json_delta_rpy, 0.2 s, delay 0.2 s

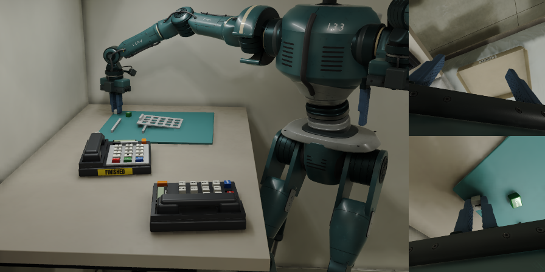R 128 -776 26, -1 1 -100, -13 99 1, 15. L 397 309 238, 0 0 -100, 0 100 0, 110. Base. Camera 1300 541 497, -75 -58 -32, -61 79 1

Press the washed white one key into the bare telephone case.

{"right": {"position": {"x": 0.1, "y": 0.1, "z": 10.9}, "grip": 0.00}}
